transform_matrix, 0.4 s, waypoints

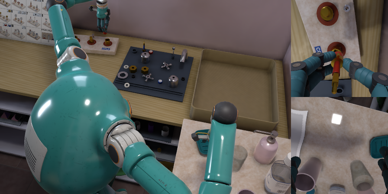R 303 -383 255, 0 1 -100, 50 87 1, 126, tips 0 -75 146, 12 74 147, -12 74 147. L 411 656 131, 1 1 -100, 81 59 2, 8, tips 0 12 144, 12 -14 146, -12 -12 146. Base. Camera -215 -759 1187, 37 58 -73, 85 -53 1
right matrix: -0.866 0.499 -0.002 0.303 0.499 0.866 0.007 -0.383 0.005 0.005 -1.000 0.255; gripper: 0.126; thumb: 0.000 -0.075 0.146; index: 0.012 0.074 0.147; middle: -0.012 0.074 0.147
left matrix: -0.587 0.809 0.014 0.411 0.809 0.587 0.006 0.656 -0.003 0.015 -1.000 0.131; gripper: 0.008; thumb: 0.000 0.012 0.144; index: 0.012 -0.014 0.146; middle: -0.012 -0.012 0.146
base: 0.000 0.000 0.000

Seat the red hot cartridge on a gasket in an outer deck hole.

right matrix: -0.866 0.499 -0.002 0.303 0.499 0.866 0.006 -0.382 0.005 0.004 -1.000 0.255
left matrix: -0.586 0.810 0.015 0.410 0.810 0.586 0.004 0.657 -0.005 0.015 -1.000 0.131; gripper: 0.000; thumb: 0.000 -0.014 0.129; index: 0.012 0.007 0.136; middle: -0.012 0.008 0.136
base: 0.003 0.009 0.143
